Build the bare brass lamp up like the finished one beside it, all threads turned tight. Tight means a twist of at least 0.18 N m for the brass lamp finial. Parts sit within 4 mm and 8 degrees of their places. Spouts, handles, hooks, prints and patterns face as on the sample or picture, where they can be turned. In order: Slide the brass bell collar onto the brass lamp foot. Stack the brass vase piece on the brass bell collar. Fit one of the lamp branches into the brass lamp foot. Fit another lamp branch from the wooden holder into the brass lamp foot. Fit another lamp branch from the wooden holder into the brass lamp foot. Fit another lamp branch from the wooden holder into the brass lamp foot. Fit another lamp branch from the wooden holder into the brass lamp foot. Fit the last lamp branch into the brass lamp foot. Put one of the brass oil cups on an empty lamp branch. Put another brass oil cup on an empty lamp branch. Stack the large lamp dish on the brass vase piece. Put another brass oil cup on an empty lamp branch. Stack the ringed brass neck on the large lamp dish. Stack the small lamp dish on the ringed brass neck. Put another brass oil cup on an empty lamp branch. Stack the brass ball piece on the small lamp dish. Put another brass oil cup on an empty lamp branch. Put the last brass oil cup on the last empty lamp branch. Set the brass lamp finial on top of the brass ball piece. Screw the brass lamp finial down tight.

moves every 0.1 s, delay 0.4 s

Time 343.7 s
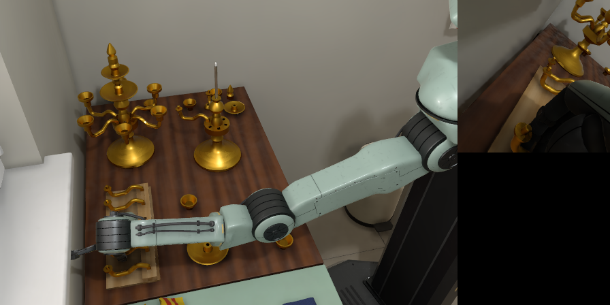C542 R434741425502600501479500598006t520543648i531568650m508568650r487552567e526695419

R503486512500494501500
R505485517500491501500
R506483520500488502500
R507480524500487502500
R509477528500485502500
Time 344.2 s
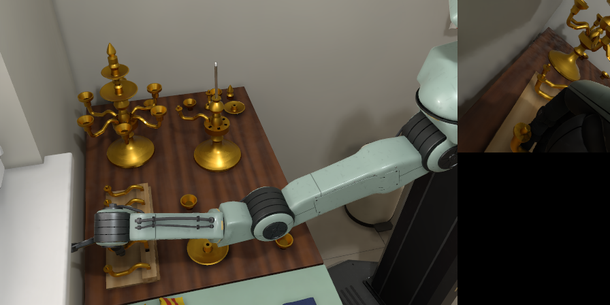C542 R434735427502600501475500597006t520543648i531568650m508568650r487552567e526697420

R510475530500484502500
R511475531500483503500
R513474532501482503500
R514475532501483503500
R514475532500483504500
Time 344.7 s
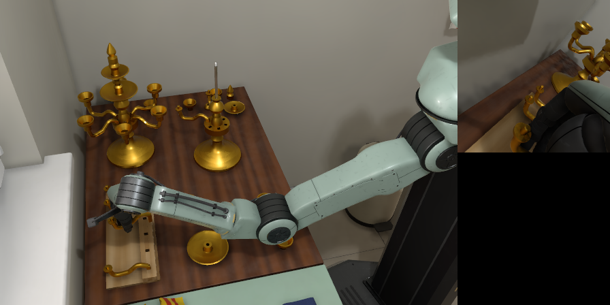C542 R437724440498600501452498588006t520543648i531568650m508568650r487552567e531711430

R515475532500482504500
R516476533500482503500
R517476532499483504500
R519477532499483504500
R520478532499483504500
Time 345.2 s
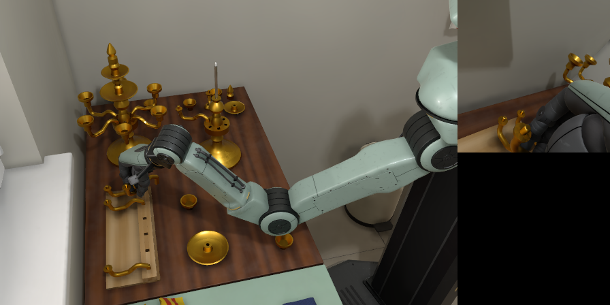C542 R444710458490600499425493566006t520543648i531568650m508568650r487552567e534718445

R521478532499483505500
R523479532499483505500
R526481533498483505500
R529483533498483506500
R533487532498484507500
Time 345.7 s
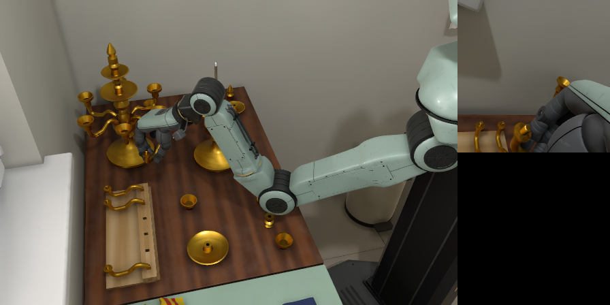C542 R454697476483598494408487538006t520543648i531567650m508568650r487552567e537719465

R538492530497485508500
R542502525497487508500
R545514518499491508500
R542524507500497508500
R536532497501503506500
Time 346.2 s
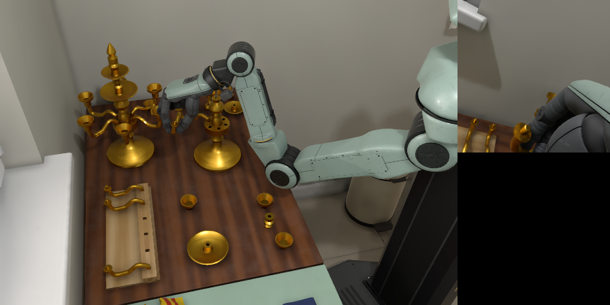C542 R469688494474595485403475507006t520543648i531567650m508568650r487552567e548720488

R529537490502506504500
R522538485503508503500
R518538484503509502500
R515538482504510500500
R512539480504511500500
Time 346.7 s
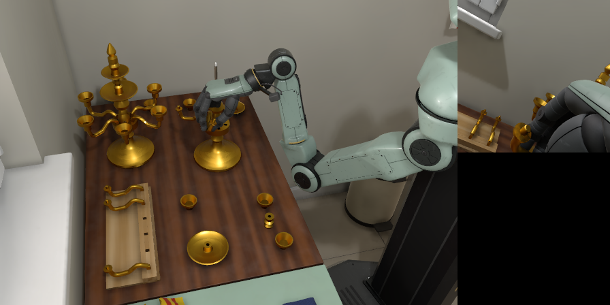C542 R491699499461591484408460500006t520543648i531567650m508568650r487552567e571740487

R510539479505512499500
R509539478505513499500
R508537480505512499500
R508532484504511498500
R506523489503508498500
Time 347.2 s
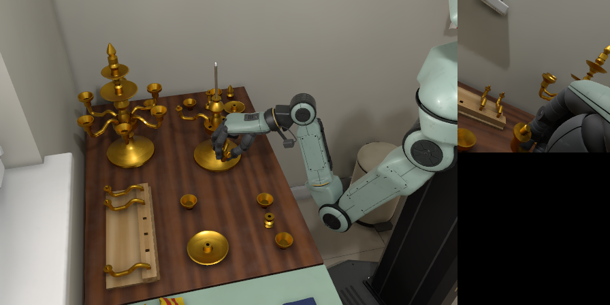C542 R500721490456590499411457514006t520543648i531567650m508568650r487552567e592756462

R502511495
R500502499
hold
hold
hold
